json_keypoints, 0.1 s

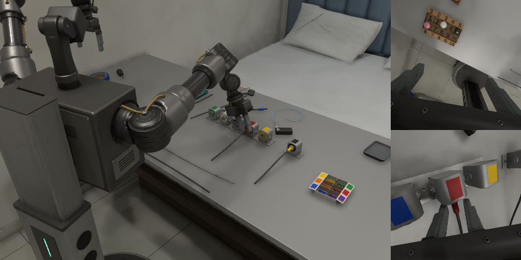R 613 -329 46, -13 -44 -89, -22 -86 46, 28. L 476 338 354, 0 0 -100, 0 -100 0, 110. Base. Camera -586 -794 861, 73 43 -54, 49 -87 -3
{"right": {"points": [628.2, -276.5, 152.5, 617.8, -308.5, 34.9, 607.2, -349.6, 56.6]}, "left": {"points": [475.6, 337.6, 474.2, 475.5, 272.6, 354.2, 475.5, 402.6, 354.2]}, "base": [0.0, 0.0, 0.000]}

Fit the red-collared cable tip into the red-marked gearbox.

{"right": {"points": [627.3, -275.6, 152.9, 617.0, -307.8, 35.3, 606.4, -348.8, 57.2]}, "left": {"points": [474.8, 337.9, 474.5, 474.8, 272.9, 354.5, 474.8, 402.9, 354.5]}, "base": [-0.1, 0.0, 0.000]}
